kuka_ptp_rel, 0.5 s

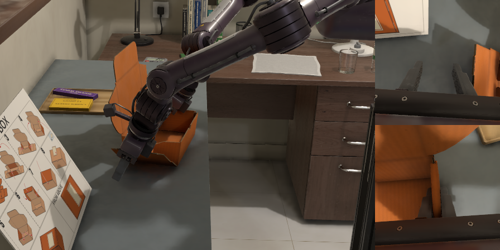R joints 63 19 -101 75 -42 -47 139, 568 -64 30, 53 -7 -85, -13 -99 0, 10. L joints 71 52 -104 72 -32 -1 104, 610 324 63, 41 -18 -89, -14 -98 14, 50. Torso joints 833. Base. Camera 347 1622 739, 7 -92 -39, -100 -9 2

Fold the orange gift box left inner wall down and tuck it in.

R: PTP_REL {A1 -1.27, A2 -1.45, A3 -1.04, A4 -3.61, A5 3.02, A6 1.34, A7 -2.11}
R: GRIP(8.9)
L: PTP_REL {A1 -0.05, A2 -0.72, A3 -0.02, A4 -1.15, A5 -0.17, A6 0.53, A7 -0.06}
SET_base({forward -0.1, left -0.2, turn_left -0.04})
